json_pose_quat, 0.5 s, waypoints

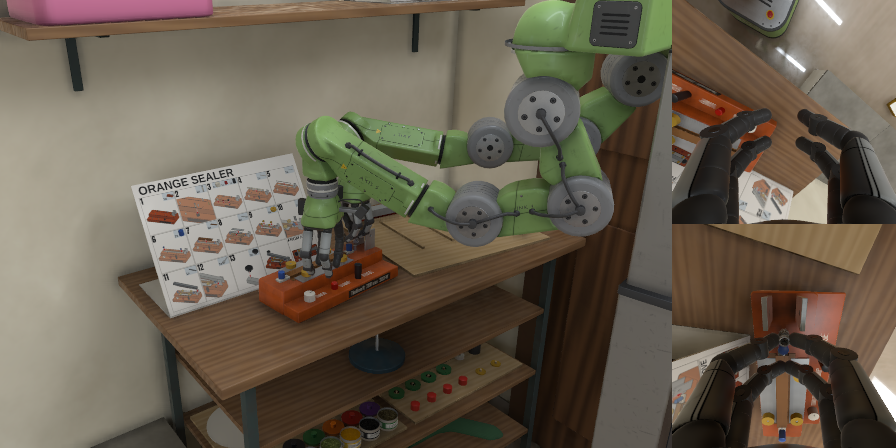R 573 116 107, 0 0 -100, -100 2 0, 8, tips 18 -11 146, 18 13 146, -18 6 146, -18 -5 146. L 426 358 162, 0 0 -100, -42 91 0, 28, tips 18 22 147, 18 -22 146, -18 -22 147, -18 22 147. Base. Camera -373 1157 716, 64 -67 -38, -73 -69 -1
{"right": {"position": [0.573, 0.116, 0.107], "rotation": [0.001, -0.701, 0.713, 0.001], "gripper": 0.008, "thumb": [0.018, -0.011, 0.146], "index": [0.018, 0.013, 0.146], "middle": [-0.018, 0.006, 0.146], "ring": [-0.018, -0.005, 0.146]}, "left": {"position": [0.426, 0.358, 0.162], "rotation": [0.001, 0.217, -0.976, 0.000], "gripper": 0.028, "thumb": [0.018, 0.022, 0.147], "index": [0.018, -0.022, 0.146], "middle": [-0.018, -0.022, 0.147], "ring": [-0.018, 0.022, 0.147]}, "base": [0.000, 0.000, 0.000]}

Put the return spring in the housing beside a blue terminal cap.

{"right": {"position": [0.572, 0.118, 0.100], "gripper": 0.000, "thumb": [0.018, -0.003, 0.142], "index": [0.018, 0.000, 0.141], "middle": [-0.018, -0.005, 0.140], "ring": [-0.018, 0.007, 0.141]}, "left": {"rotation": [0.001, 0.217, -0.976, -0.001], "gripper": 0.029, "thumb": [0.018, 0.023, 0.147]}}
